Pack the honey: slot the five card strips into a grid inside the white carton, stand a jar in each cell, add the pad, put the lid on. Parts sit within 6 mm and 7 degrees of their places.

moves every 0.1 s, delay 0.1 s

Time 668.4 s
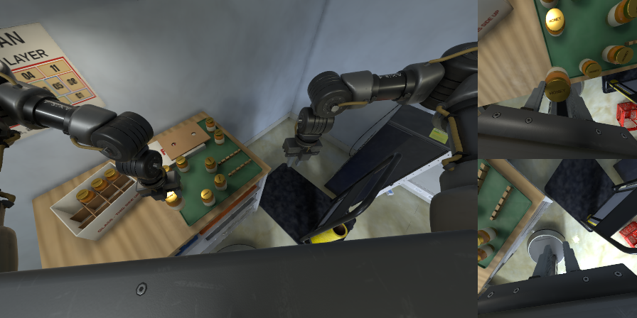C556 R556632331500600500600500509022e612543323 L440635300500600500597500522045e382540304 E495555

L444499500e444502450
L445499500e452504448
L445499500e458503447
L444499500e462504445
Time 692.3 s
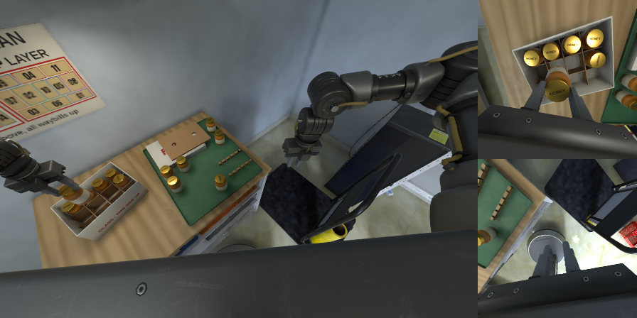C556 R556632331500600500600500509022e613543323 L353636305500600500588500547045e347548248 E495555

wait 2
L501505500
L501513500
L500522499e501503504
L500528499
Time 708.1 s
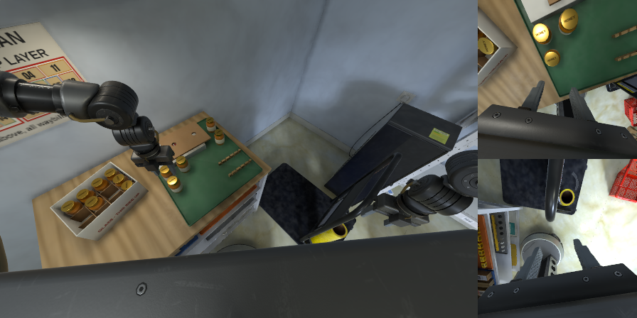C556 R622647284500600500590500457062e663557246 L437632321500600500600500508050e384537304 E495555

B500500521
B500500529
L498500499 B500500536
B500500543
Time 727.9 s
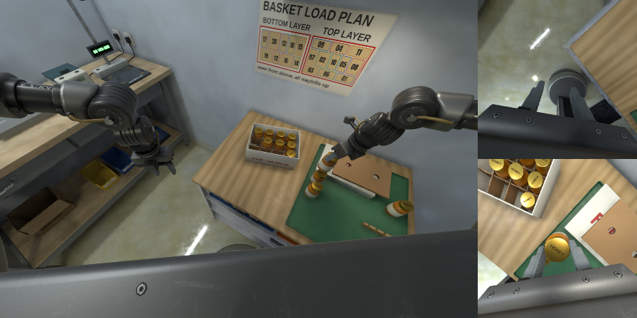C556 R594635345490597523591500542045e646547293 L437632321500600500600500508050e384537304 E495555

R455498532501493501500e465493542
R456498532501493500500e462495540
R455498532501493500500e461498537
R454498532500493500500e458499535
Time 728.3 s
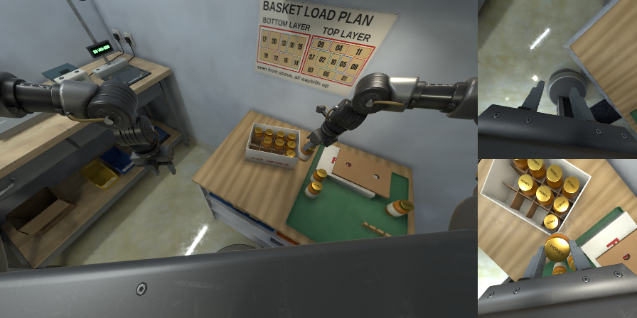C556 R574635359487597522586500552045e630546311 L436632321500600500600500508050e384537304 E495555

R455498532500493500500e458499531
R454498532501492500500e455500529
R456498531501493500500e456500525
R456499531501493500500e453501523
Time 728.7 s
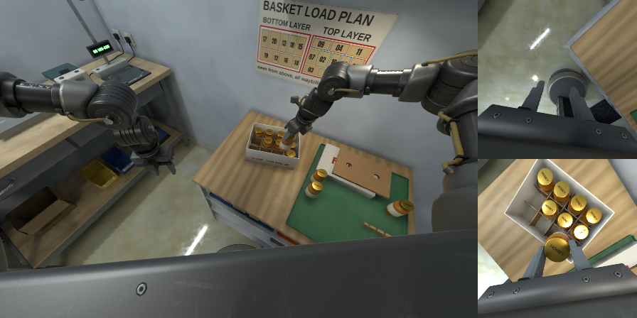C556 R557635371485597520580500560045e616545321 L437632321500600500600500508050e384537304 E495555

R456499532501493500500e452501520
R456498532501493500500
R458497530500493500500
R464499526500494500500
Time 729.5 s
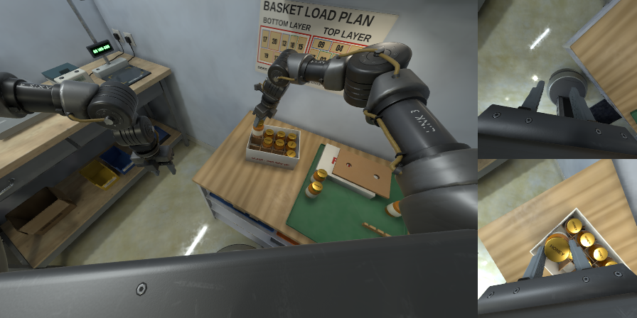C556 R527635393482597518569500572045e576548334 L437632321500600500600500508050e384537304 E495555

hold
R500498500
hold
hold
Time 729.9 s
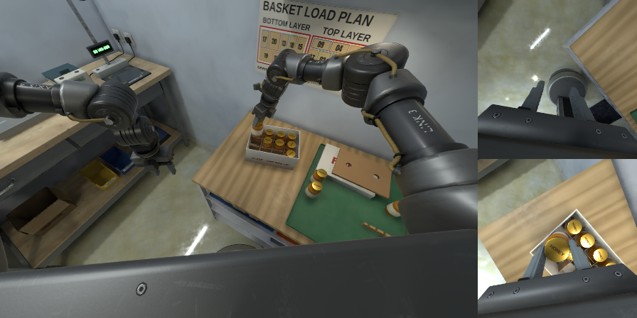C556 R527635393482597518569500572045e576548334 L437632321500600500600500508050e384537304 E495555

hold
hold
R502499499
R503499498
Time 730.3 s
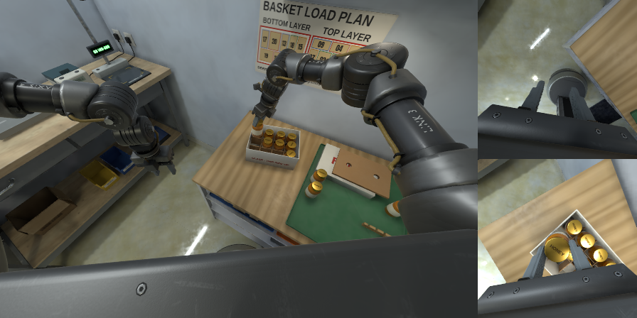C556 R527635393482597518569500572045e576548334 L437632321500600500600500508050e384537304 E495555

hold
hold
hold
R499506500
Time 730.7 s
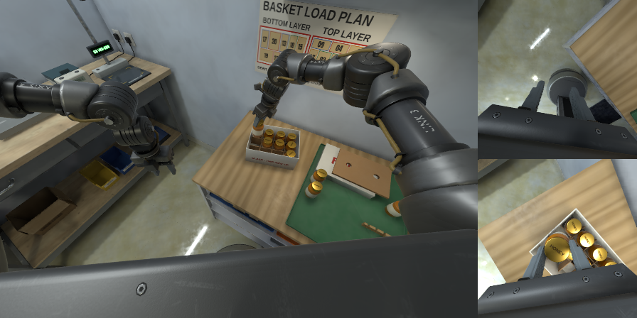C556 R528635392482597518569500572045e577548334 L437632321500600500600500508050e384537304 E495555

R500514501
R500523501
R500528501
R500528500
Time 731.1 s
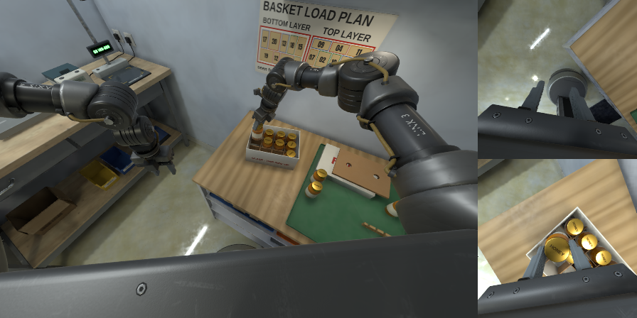C556 R528644393482597518569500572045e575554334 L437632321500600500600500508050e384537304 E495555

R500525500
R500525499
R500524499
R500524500
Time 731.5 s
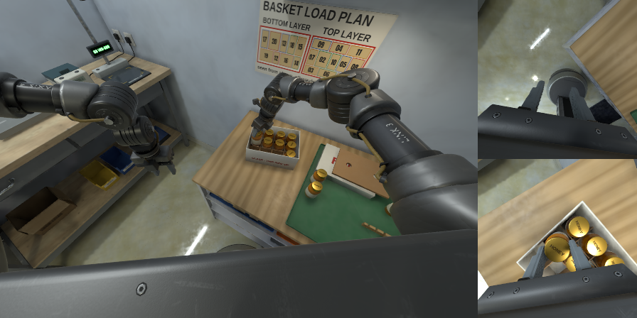C556 R528656393482597518569500572045e572562333 L437632321500600500600500508050e384537304 E495555

R500523500
R500518499
R500510500
R500504500
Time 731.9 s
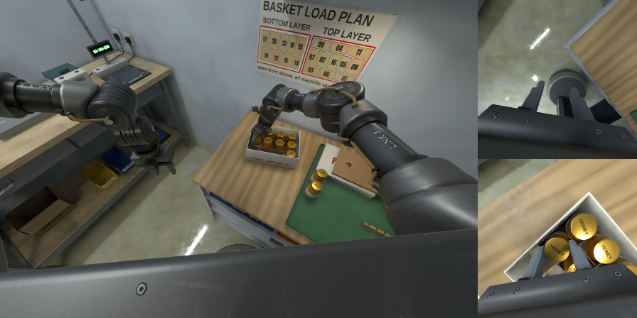C556 R528664393482597518569500572045e569568333 L437632321500600500600500508050e384537304 E495555

hold
hold
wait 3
R499498499
hold
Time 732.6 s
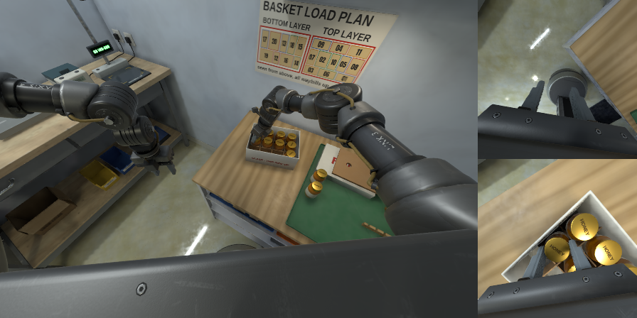C556 R527664393482597518569500572045e569569333 L437632321500600500600500508050e384537304 E495555

hold
R500499500
hold
R500500500500500500510
R500499500500500500508
hold
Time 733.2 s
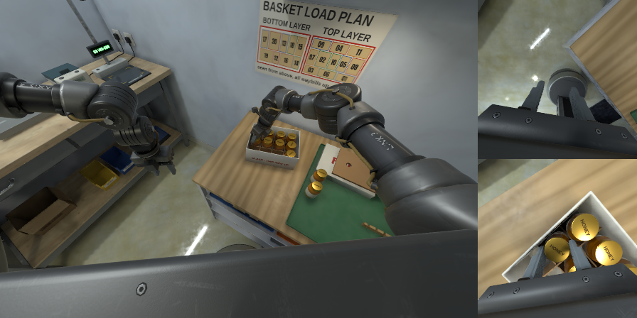C556 R527664393482597518569500572054e568569333 L437632321500600500600500508050e384537304 E495555

hold
hold
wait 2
R500492499
R501482499
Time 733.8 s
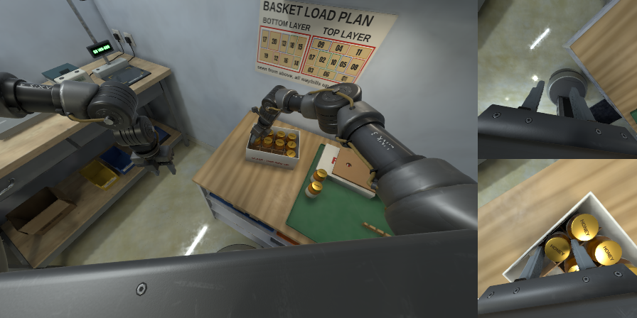C556 R527664393482597518569500572053e569568333 L437632321500600500600500508050e384537304 E495555

R505474497500501500500
R511472492499503500509
R523478482498506499500
R536488473496509498500
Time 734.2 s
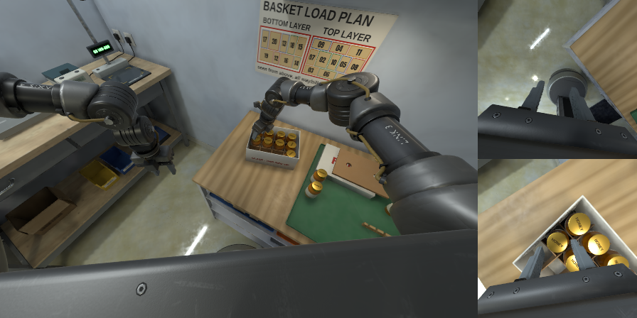C556 R530654392482597518571500571053e575561333 L437632321500600500600500508050e384537304 E495555

R544495467495511498500
R546500465495512498500
R546502465495512498500e544495488
R546503465495511498500e542496486
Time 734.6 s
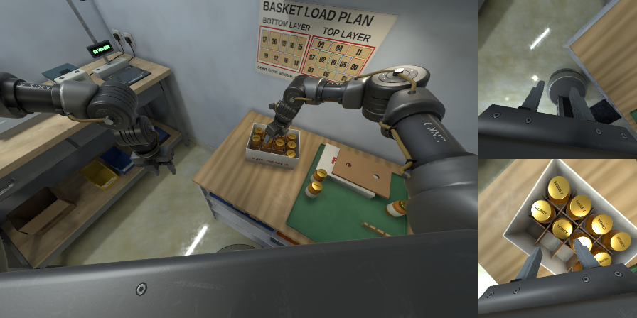C556 R549651377488598515582501557062e600556329 L436632321500600500600500508050e384537304 E495555

R546502465495511498500e541498484
R546502465495512498500e539498482
R546502465495512498500
R548503464495512497500
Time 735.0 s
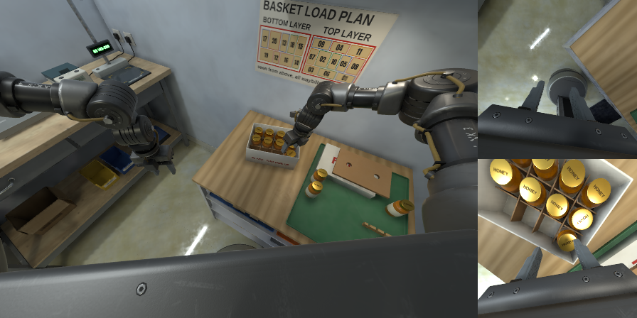C556 R566652364493599510590502544062e614555323 L437632321500600500600500508050e384537304 E495555

R548503464495512497500 L500500500
R545502465495511498500
R542502467496511498500
R538501470496510498500
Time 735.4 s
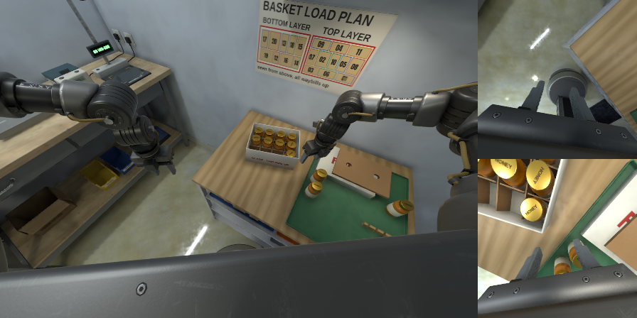C556 R589653347498600504597501526062e633555309 L437632321500600500600500508050e384537304 E495555

R528501478497507499500
R518501486498504499500
R509500493498502499500
hold
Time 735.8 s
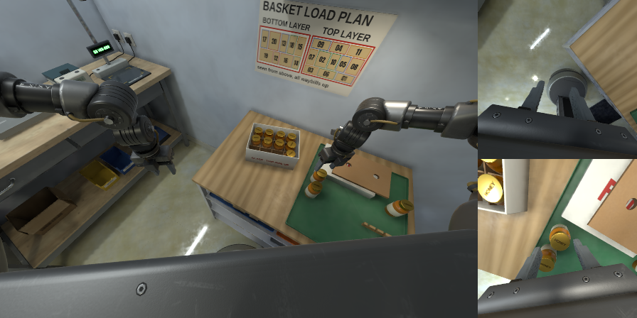C556 R599653339499600501599500517062e639555303 L436632321500600500600500508050e384537304 E495555

hold
hold
hold
R500506500
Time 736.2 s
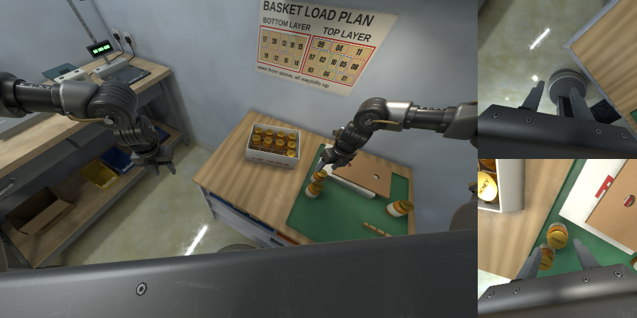C556 R600653339500600500599500516062e639555303 L437632321500600500600500508050e384537304 E495555

R500512500
R500518500e496506504
R500521500
R500519500
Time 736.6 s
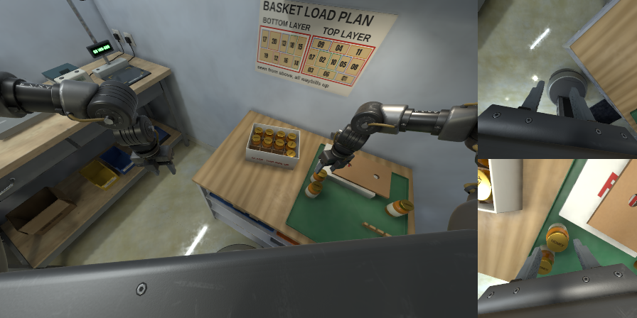C556 R600659339500600500599500516062e638558304 L437632321500600500600500508050e384537304 E495555

R500514500
R500506500
hold
hold
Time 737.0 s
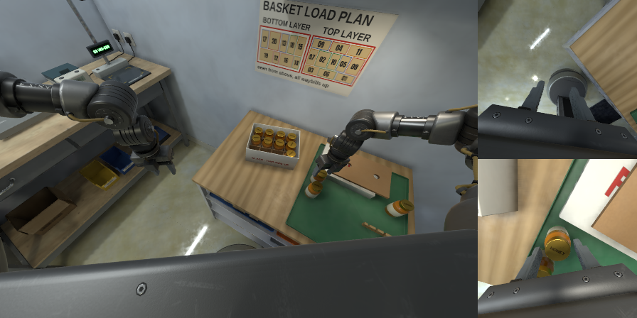C556 R600664339500600500599500516062e637560305 L437632321500600500600500508050e384537304 E495555

R500500500500500500472
hold
hold
hold
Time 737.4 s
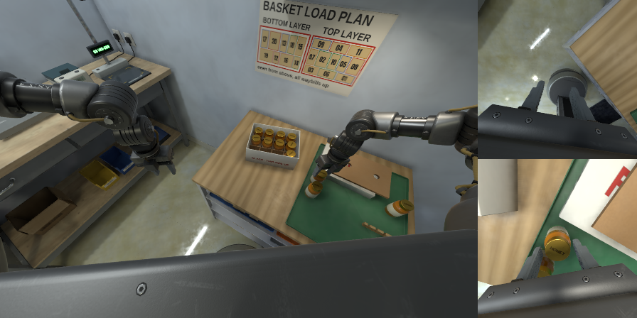C556 R600664339500600500599500516052e637560305 L437632321500600500600500508050e384537304 E495555

R500499499
hold
hold
hold
R500492500
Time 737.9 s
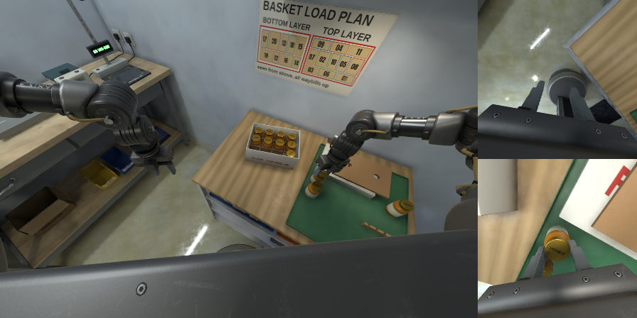C556 R600664338500600500599500516045e637560305 L437632321500600500600500508050e384537304 E495555

R500482500
R500469500
R499458500
R496452502
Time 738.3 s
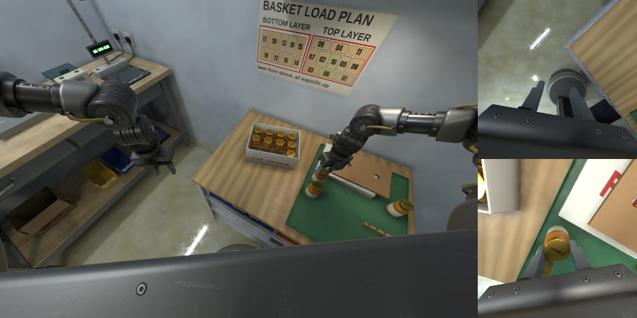C556 R600655338500600500599500516045e639554303 L436632321500600500600500508050e384537304 E495555

R491453505
R479463512500499500500e488477512
R467473519500498500500e473474525
R458484524500497500500e463481532
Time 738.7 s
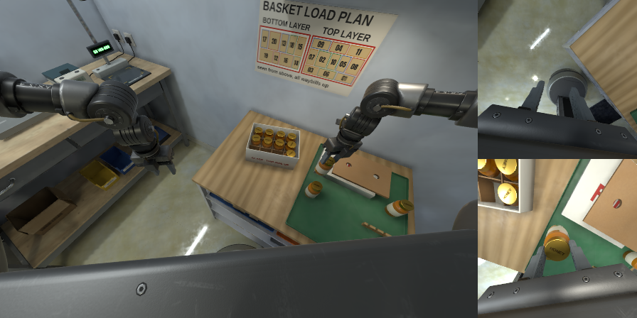C556 R594637342500600500599500517045e634544308 L436632321500600500600500508050e384537304 E495555

R454492526e460491532
R454498526500498500500e457497531
R455499526501497500500
R455499526501497500500
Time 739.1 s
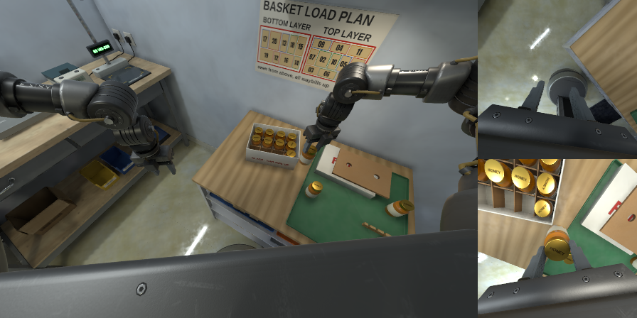C556 R575635353500600499598500521045e617541320 L437632321500600500600500508050e384537304 E495555

R454499526500497500500
R454498526500497500500
R454498526501498500500
R457499524501498500500
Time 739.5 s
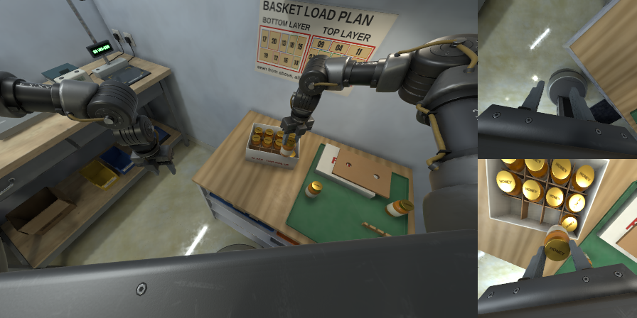C556 R555635364500600499597500525045e596543330 L437632321500600500600500508050e384537304 E495555

R462499521501498500500
R473499516501498500500
R483498510
R492499504
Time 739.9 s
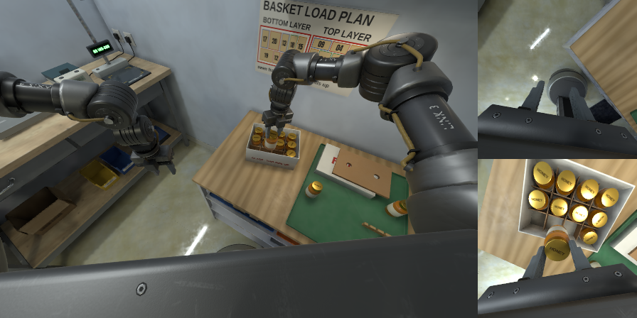C556 R541635373500600500596500527045e581544333 L437632321500600500600500508050e384537304 E495555

R498499501
R500499500
hold
hold
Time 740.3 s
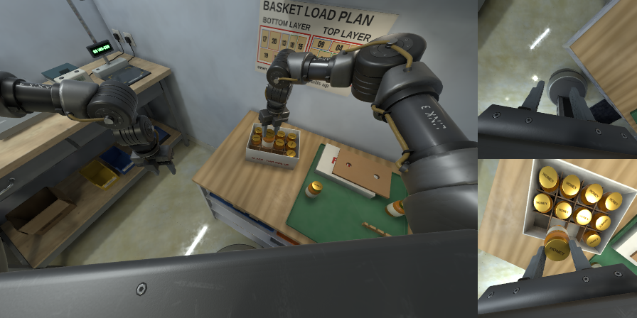C556 R539635374500600500596500527045e579544333 L437632321500600500600500508050e384537304 E495555

R500505500
R500513500
R500523500
R501527501
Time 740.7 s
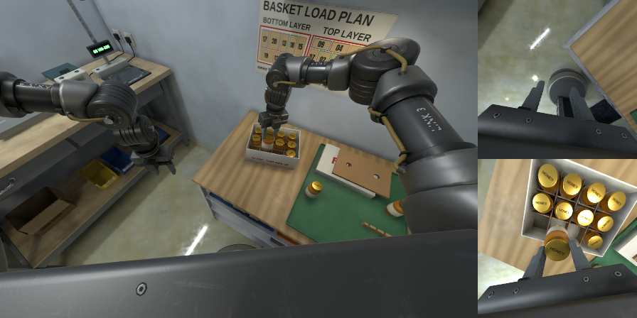C556 R539641374500600500596500527045e579548333 L437632321500600500600500508050e384537304 E495555

R501528500
R500526500
R500524499
R500524499
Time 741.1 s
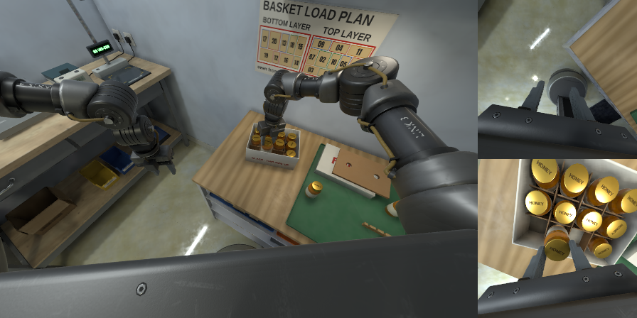C556 R539653374500600500596500527045e577556334 L437632321500600500600500508050e384537304 E495555

R500524499
R500523500
R500517500500500500500
R500511499
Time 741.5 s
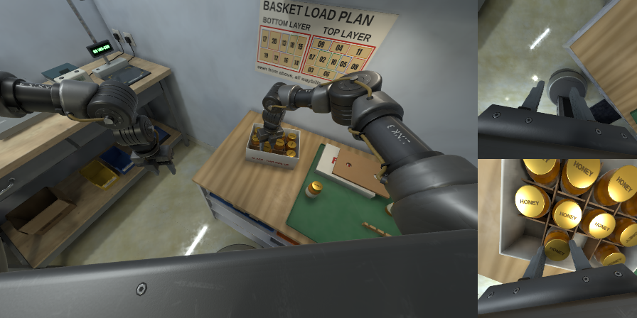C556 R539662374500600500596500527045e575562333 L437632321500600500600500508050e384537304 E495555

R500503500
R500500499
hold
hold
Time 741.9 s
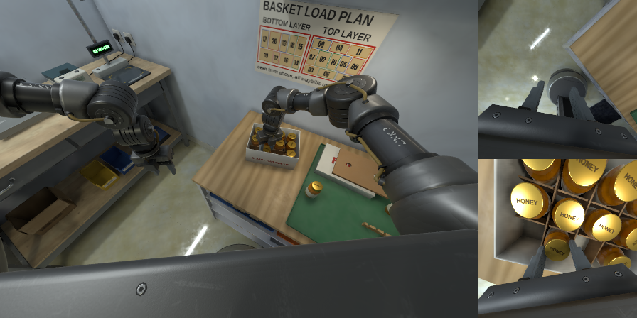C556 R539664374500600500596500528045e574564333 L437632321500600500600500508050e384537304 E495555

R500500500500500500510
R500500500500500500508
hold
hold
hold
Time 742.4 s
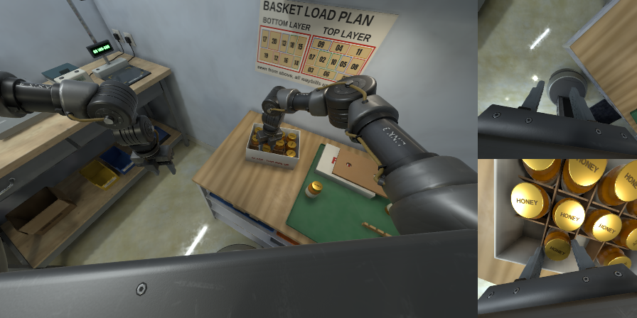C556 R539664374500600500596500528053e574564333 L437632321500600500600500508050e384537304 E495555

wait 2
R500492499
R501483499
R504475498500501500500e509479502
R510473495500502500509
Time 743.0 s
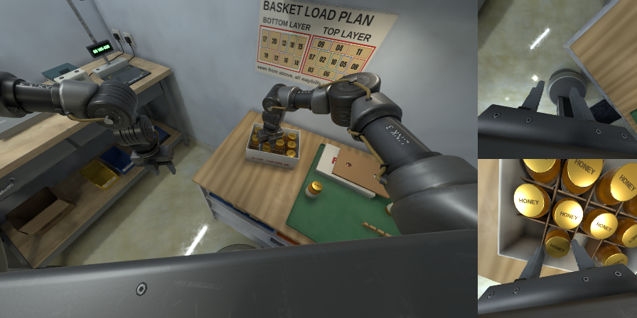C556 R540659374500600500596500527053e576559333 L437632321500600500600500508050e384537304 E495555

R523478488500504500500
R536485480499506500500
R545494476499508500500
R547499475500508501500
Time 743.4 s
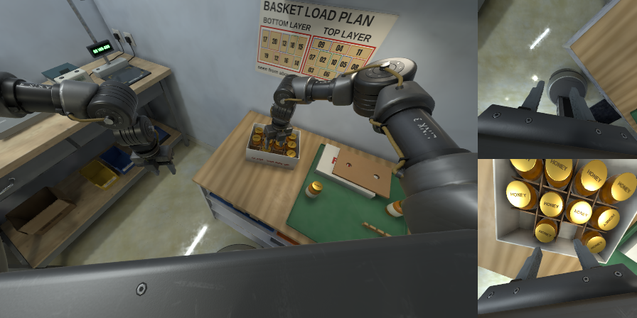C556 R549652369501600500598499522062e589554332 L437632321501600500600499508050e385537304 E495555

R548501474500509500500
R548500474499509500500
R547500475499508500500
R548501474500508500500
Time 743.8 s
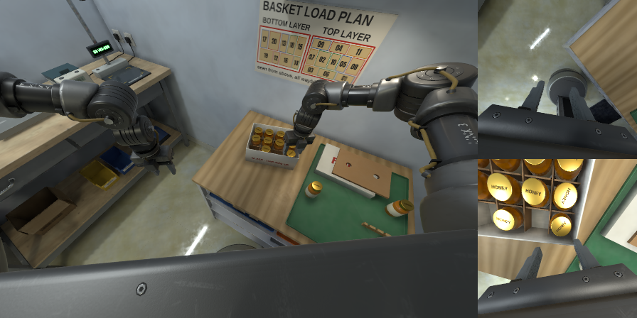C556 R569651358500600500600500509062e611553324 L437632321500600500600500508050e384537304 E495555

R548502474500509500500e543497473
R548501474499509500500
R548501474499509500500
R547501475500508500500
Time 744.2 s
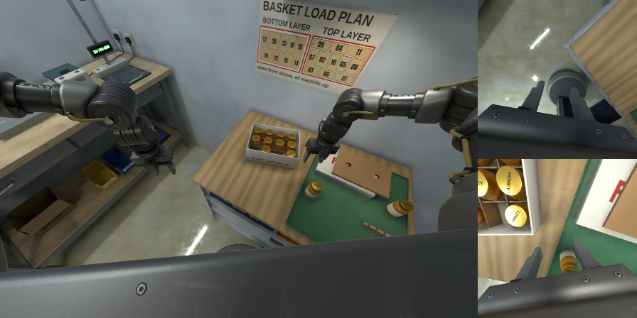C556 R592652346500600500600500494062e633553309 L436632321500600500600500508050e384537304 E495555

R548501474500509500500
R547500474500509500500
R548501474500508500500
R549501474500508500500
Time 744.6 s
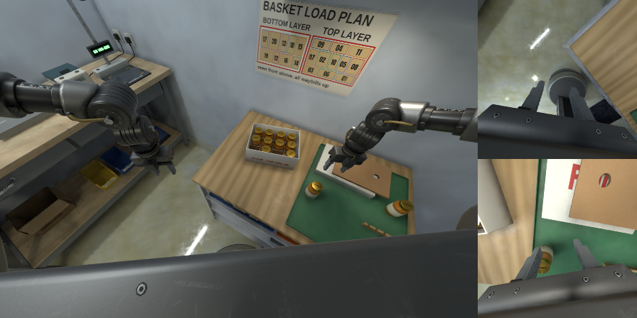C556 R613652335500600500598500482062e648553291 L437632321500600500600500508050e384537304 E495555

R548501475500509499500
R547501475500509499500
R547501475499509500500
R548500474499509500500
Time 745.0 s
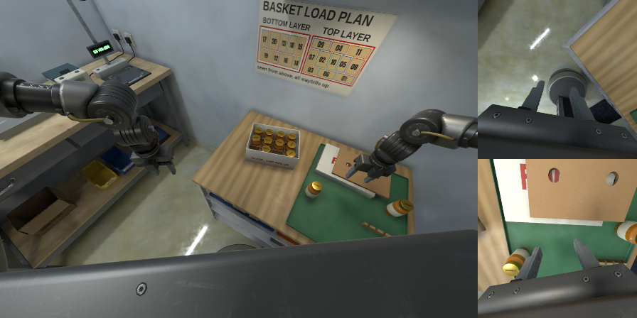C556 R633653324500600500595500469062e657554274 L437632321500600500600500508050e384537304 E495555

R547500474500508500500
R547501474500508500500
R548501475500509499500
R548501475500509499500
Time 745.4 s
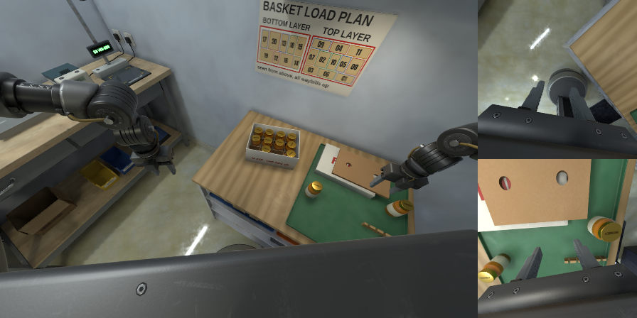C556 R654653313500600500590500457062e662555258 L437632321500600500600500508050e384537304 E495555

R543501477500508500500
R538501480500507500500
R529500484500505499500
R519500489500503499500
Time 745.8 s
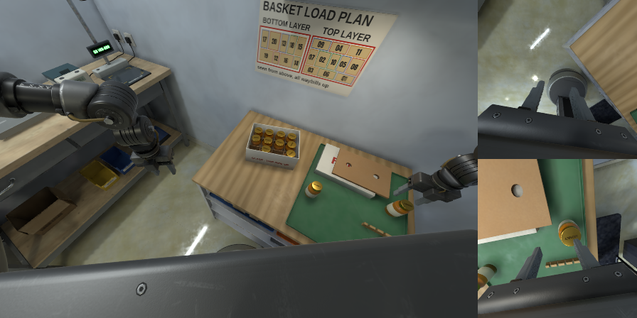C556 R672654303500600500585500447062e663556250 L436632321500600500600500508050e384537304 E495555

R509500495500502500500
R503500499
hold
hold
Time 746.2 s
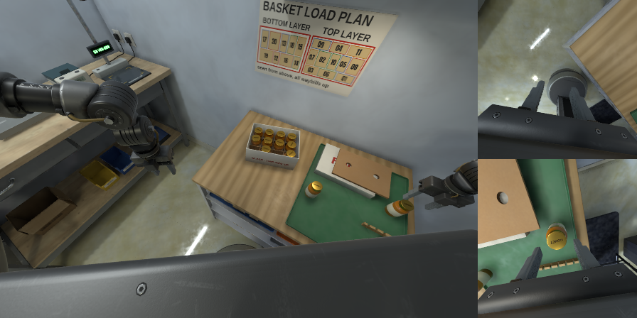C556 R675654301500600500584500445062e663556249 L437632321500600500600500508050e384537304 E495555

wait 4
R500500501
hold
hold
hold
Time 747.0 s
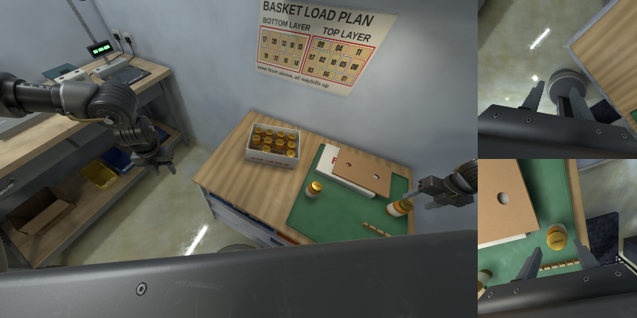C556 R675654302500600500584500445062e663556249 L437632321500600500600500508050e384537304 E495555

R499505500
R499511500
R499517500
R500521499
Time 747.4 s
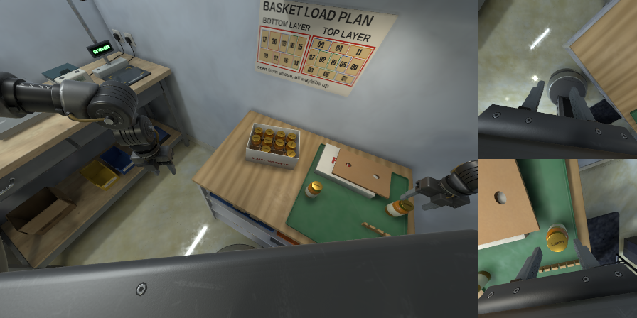C556 R675657302500600500583500445062e663556251 L437632321500600500600500508050e384537304 E495555

R499519499
R499513499
R500506500
R500501500
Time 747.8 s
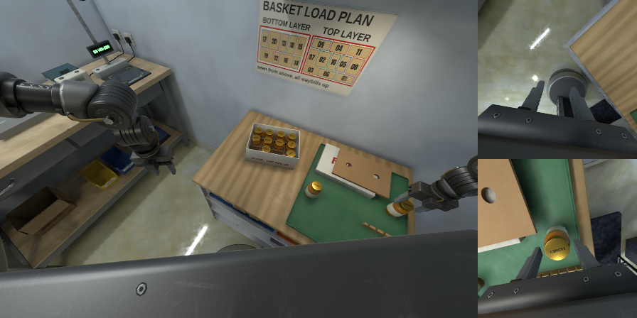C556 R675664301500600500584500445062e662557254 L437632321500600500600500508050e384537304 E495555

hold
R500500500500500500472
R500500500
hold
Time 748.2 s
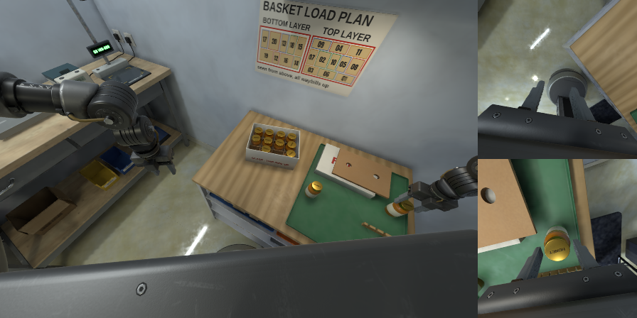C556 R675664301500600500584500445046e662557254 L437632321500600500600500508050e384537304 E495555

hold
hold
hold
R500491500
R500480500
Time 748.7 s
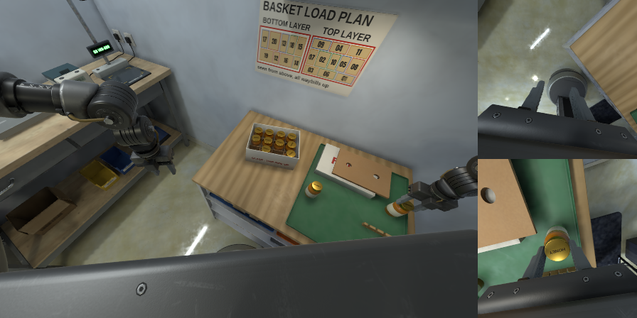C556 R675664301500600500584500445045e662557254 L437632321500600500600500508050e384537304 E495555

R499466500
R498454500
R493450503
R486453509500499500500
